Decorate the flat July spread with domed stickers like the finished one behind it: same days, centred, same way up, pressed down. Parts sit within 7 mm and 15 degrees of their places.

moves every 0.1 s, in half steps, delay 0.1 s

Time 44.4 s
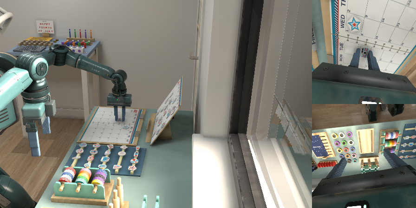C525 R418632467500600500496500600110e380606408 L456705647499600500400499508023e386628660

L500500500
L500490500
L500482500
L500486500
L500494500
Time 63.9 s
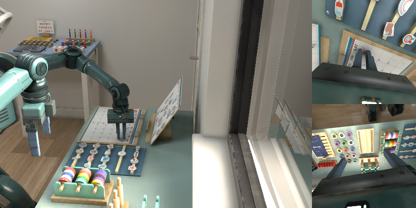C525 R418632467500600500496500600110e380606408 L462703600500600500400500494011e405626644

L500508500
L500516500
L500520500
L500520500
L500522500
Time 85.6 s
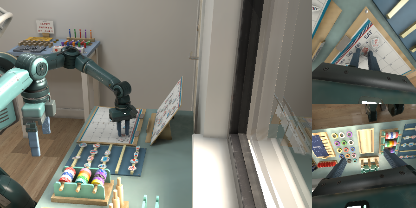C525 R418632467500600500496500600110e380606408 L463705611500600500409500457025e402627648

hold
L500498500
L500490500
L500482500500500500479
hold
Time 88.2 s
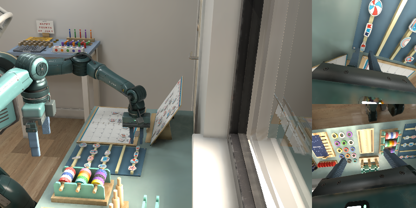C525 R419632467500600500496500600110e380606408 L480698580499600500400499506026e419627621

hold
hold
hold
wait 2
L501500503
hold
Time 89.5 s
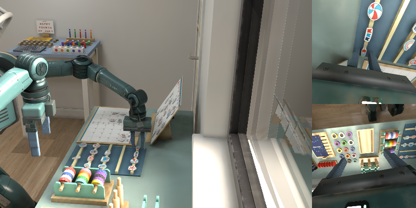C525 R418632467500600500496500600110e380606408 L480702579499600500400499509026e420629620

hold
hold
L500500500500500500485
hold
hold
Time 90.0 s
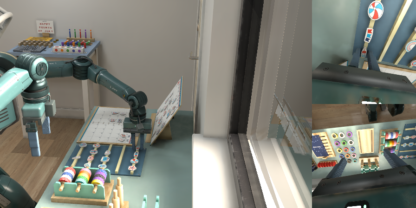C525 R418632467500600500496500600110e380606408 L480703579500600500400500509018e420630620

hold
L500498500
L500488500500500500497
L498478503500500500497
L488478516
L478484536
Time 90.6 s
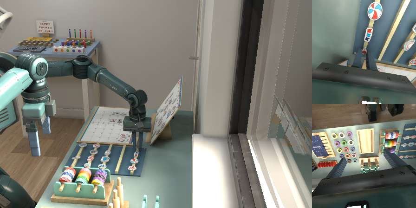C525 R418632467500600500496500600110e380606408 L480701579499600500400500509014e420628620

L466488557
L457486572
L452488578
L450494577
L452502577
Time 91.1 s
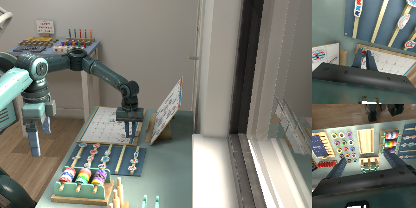C525 R418632467500600500496500600110e380606408 L471697594500600500400500509014e411625637

L452510577
L452516578
L453520575e446500548
L460520563
L470518545
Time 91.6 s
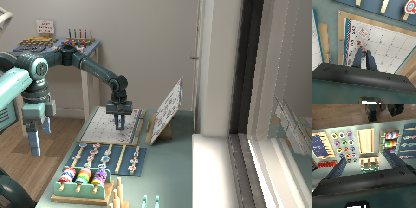C525 R418632467500600500496500600110e380606408 L458700615500600500400500509014e396625653

L484510525
L495504509
hold
hold
L500510500
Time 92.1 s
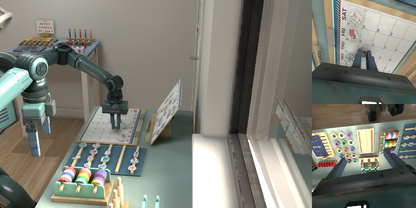C525 R418632467500600500496500600110e380606408 L454702621500600500400500509014e391626656

L499520502500498500500
L499520502
L502512501500500500505
hold
hold
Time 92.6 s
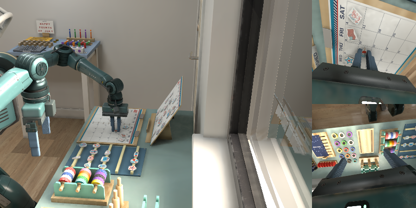C525 R418632467500600500496500600110e380606408 L454705621500600500400500508019e392627656

hold
L500500500
L500492500
L500482500500500500481
hold
L500494500
hold
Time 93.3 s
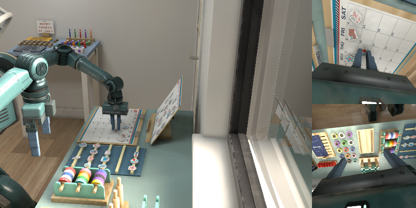C525 R418632467500600500496500600110e380606408 L454703621500600500400500508009e391626656

L500502500
L500508500
L500516500
L500520500
L500520500
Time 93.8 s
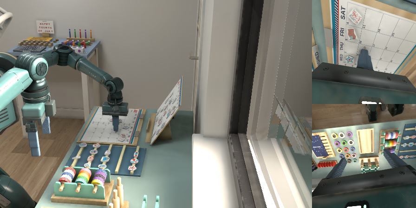C525 R418632467500600500496500600110e380606408 L454705621500600500400500508000e392627656

L500522500
L500520500
L500502500
L499484497500500500536
L494476478498498499500
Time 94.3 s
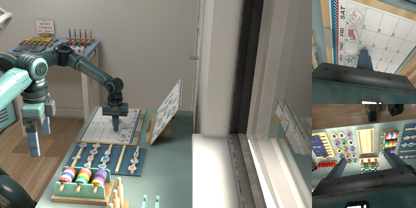C525 R419633467500600500496500600110e380607408 L454704621499600500400499508000e392627656

L487476454498496499500
L479480426500496500500e519488486
L476480408500496500500e528486479
L472482402500496500500e534484473
L472484402500496500500
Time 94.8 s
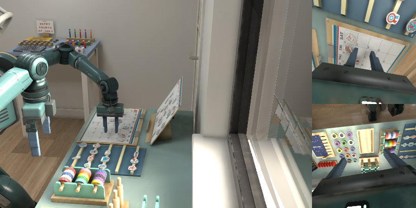C525 R418632467500600500496500600110e380606408 L450698604500600500400500505036e395624654

L472488402500496500500
L472490402500496500500
L471494401499496502500
L473498400499496502500
L472504402500496500500e549500438
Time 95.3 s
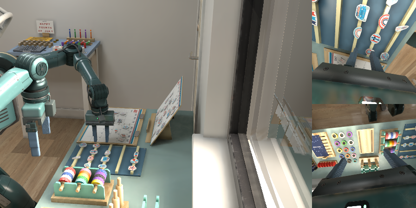C525 R418632467500600500496500600110e380606408 L442696578500600500400500501036e406622643

L472508402498496499500e546498434
L472510402498496499500
L474512403500496500500
L477510418500496500500
L485508441
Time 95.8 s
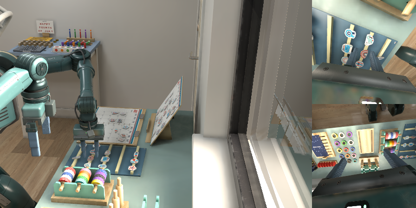C525 R418632467500600500496500600110e380606408 L435698552500600501400500498036e418623625

L492504470498498499500
L497502489
hold
hold
L502512501
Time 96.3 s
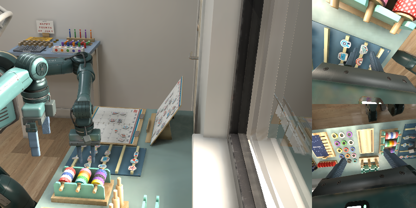C525 R418632467500600500496500600110e380606408 L433699546500600500400500496036e421625618

L502524501
L500522500
L500512500
hold
L500502500
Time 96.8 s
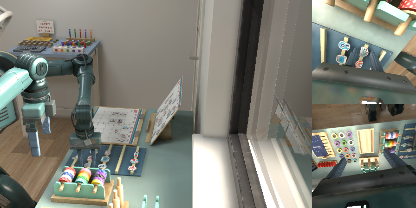C525 R418632467500600500496500600110e380606408 L434703546500600500400500496036e421627617

L500500500500500500485
hold
hold
L500500500
L500498500500500500496
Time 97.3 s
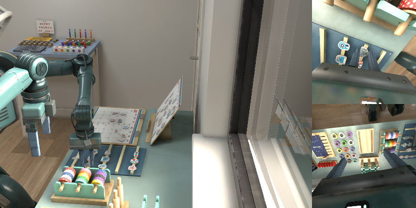C525 R418632467500600500496500600110e380606408 L434703546500600500400500496023e421627617

L500488500
L500480504
L501482523
L502488549
L503492577
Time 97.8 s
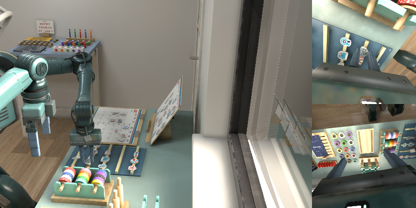C525 R418632467500600500496500600110e380606408 L434700549500600500400500496023e420625620

L504492596
L504492603
L506490604
L506492604
L504494603e438488566
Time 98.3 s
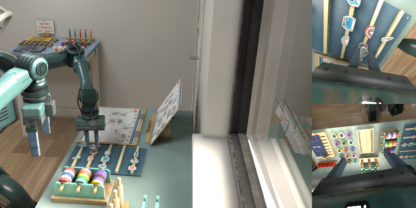C525 R418632467500600500496500600110e380606408 L435697575501600499400501496023e408623641

L504496603e434494561
L506498604e433498554
L505502606
L506500604
L504504603
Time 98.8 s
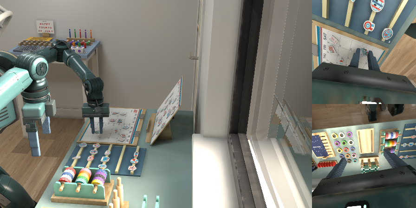C525 R419632467500600500496500600110e380606408 L436697603500600500400500496023e390622657

L504506603
L506508604
L506508604502500501500
L506510604
L504512603
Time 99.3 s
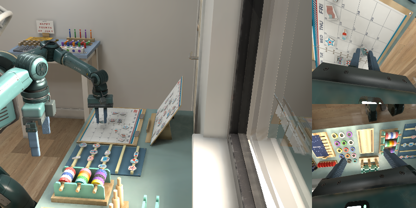C525 R418632467500600500496500600110e380606408 L437698631500600500400500496023e374625665

L505514606
L505514601
L505512585
L503508564
L502504533
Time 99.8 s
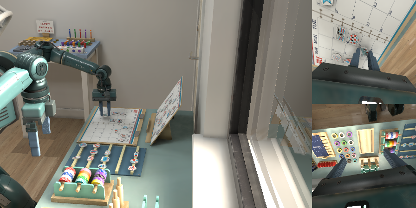C525 R418632467500600500496500600110e380606408 L438702656500600500400500496023e367627667

L501502510
hold
hold
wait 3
L499500497
hold
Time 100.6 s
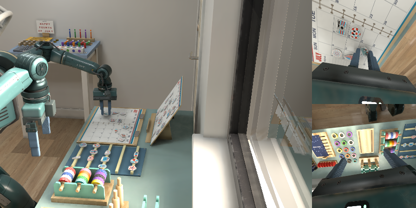C525 R418632467500600500496500600110e380606408 L438702659500600500400500496023e366627667

hold
hold
L502510501500506500500
Re500502500 L501518503500512500500e508496498
L499518502500510500500
L500510500500504500510
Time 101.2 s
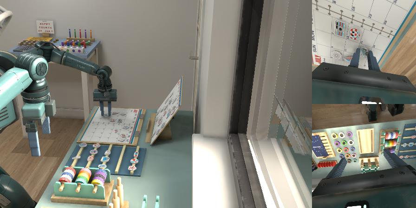C525 R418632467500600500496500600110e380606408 L438704659500600500400500501023e367627667

L498506499500500500505
L500502500500500500500
hold
hold
L500492500
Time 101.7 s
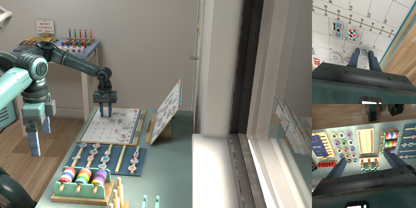C525 R418632467500600500496500600110e380606408 L438705659500600500400500502028e367626667

L500484500500500500480
L502484501
L500494500
hold
L500502500
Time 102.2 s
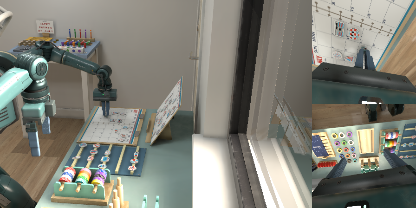C525 R418632467500600500496500600110e380606408 L438703659500600500400500502006e367626667

L500510500
L500518500
L500520500
L500520500
L500522500
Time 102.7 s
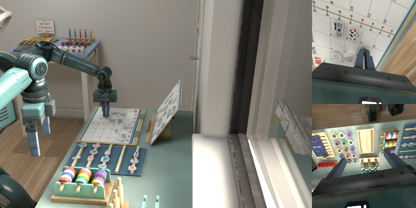C525 R418632467500600500496500600110e380606408 L438705659500600500400500502006e367626667

L500520500
L499502502
L499484497499500502528
L499476477
L498478451501502498500
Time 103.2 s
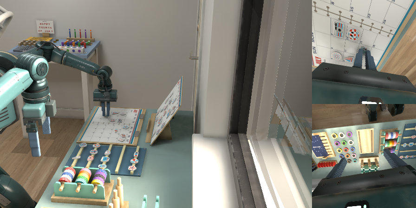C525 R419632467500600500496500600110e380606408 L438703658499600500400499502015e367626667

L496484425
L497486407500502500500
L498484398
L495484394497502501500e535488487
L494488396
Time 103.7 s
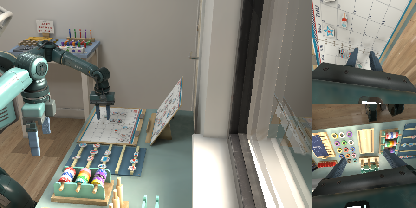C525 R418632467500600500496500600110e380606408 L438698636500600500400500504034e370625666

L496488397500502500500
L496492397500502500500
L496494397
L496496397498502499500e563490465
L496498397
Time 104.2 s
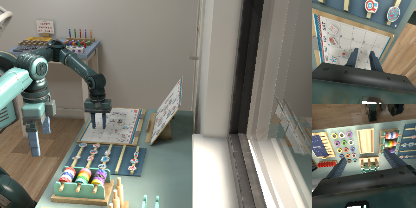C525 R418632467500600500496500600110e380606408 L437696608500600500400500505034e383623661

L498502398500502500500
L496504397
L496506397499502502500
L496506397e568498432
L498508398498502499500
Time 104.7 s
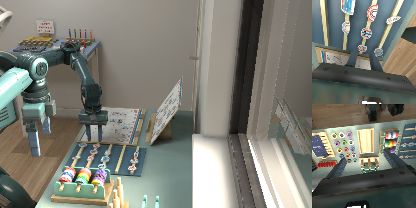C525 R418632467500600500496500600110e380606408 L436697581499600500400499507034e402623647

L497510400
L496510417500502500500
L498506437500504500500
L498502467
L500502488
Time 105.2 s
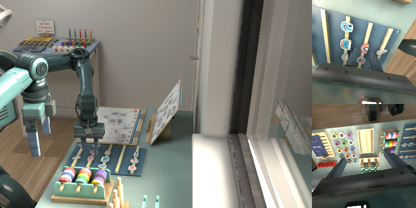C525 R418632467500600500496500600110e380605408 L435699559500600500400500509034e416624629

L500500500
hold
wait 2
L501500503
hold
hold
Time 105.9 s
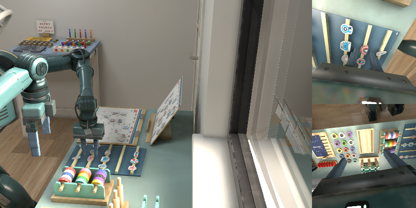C525 R418632467500600500496500600110e380605408 L435699559500600500400500509034e416624628

hold
Re503508504 L500512500
L500524500
L500524500
L502512501
hold
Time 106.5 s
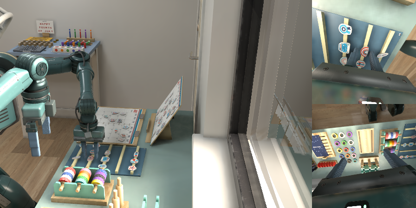C525 R419632467500600500496500600110e380606408 L435702559500600500400500509034e416627628

hold
L500500500500500500485
hold
hold
hold
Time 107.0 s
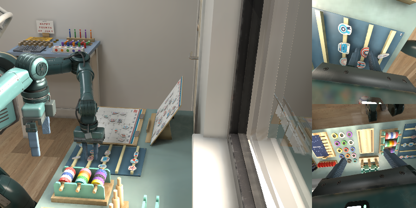C525 R418632467500600500496500600110e380606408 L435703559500600500400500509024e416627628

L501498498
L500488500
L500478504500500500496
L504480525
L507486552
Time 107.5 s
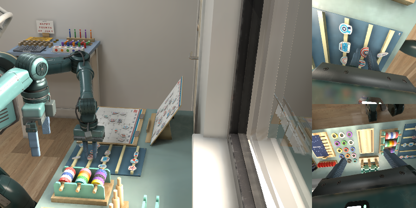C525 R418632467500600500496500600110e380606408 L435701559500600500400500510022e416626629

L511488582
L514486602
L517488613
L517492613
L517498613e434494561
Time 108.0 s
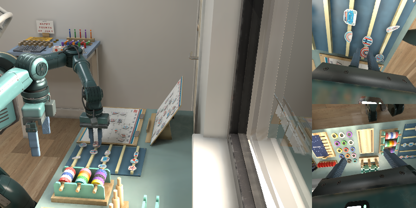C525 R418632467500600500496500600110e380606408 L438697581500600500400500509022e404624645

L517502613e438494550
L517508613
L515514612
L517516613
L516520610
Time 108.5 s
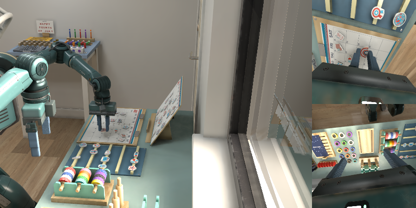C525 R418632467500600500496500600110e380607408 L443698611500600500400500509022e387625659

L514518590
L512514569
L507508536
L502504513
hold
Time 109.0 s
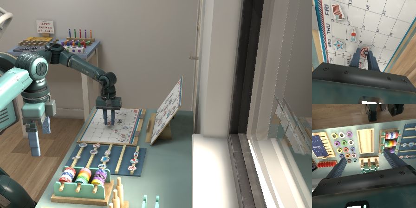C525 R418632467500600500496500600110e380606408 L445702632500600500400500509022e380627663

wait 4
L501498498
hold
hold
hold
L498510499500504500500
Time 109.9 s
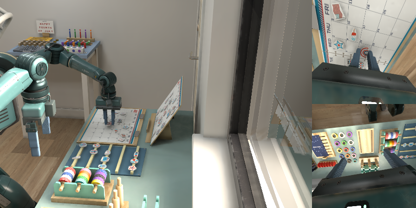C525 R418632467500600500496500600110e380606408 L446702632500600500400500509022e380627663

L497520501500508500500
L499520502
L500512500500502500510
L500506500500500500505
hold
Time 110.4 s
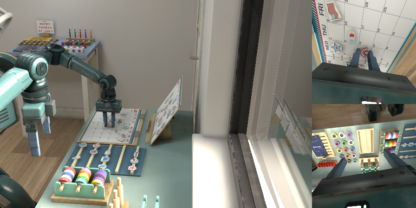C525 R418632467500600500496500600110e380606408 L445705632500600500401500513027e380628662

hold
L500500500
L500492500
L500482500500500500480
hold
L500494500
hold
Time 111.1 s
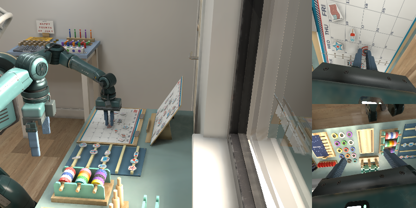C525 R418632467500600500496500600110e380606408 L445703632500600500401500513009e380627663

L500500500
L500508500
L500518500
L500522500e505500498
L500520500e506500497
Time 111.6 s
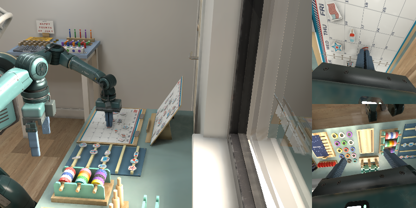C525 R418632467500600500496500600110e380606408 L445705632500600500401500513003e380628662

L500522500e505500498
L500520500
L500502500
L497484496499500502539
L490474481
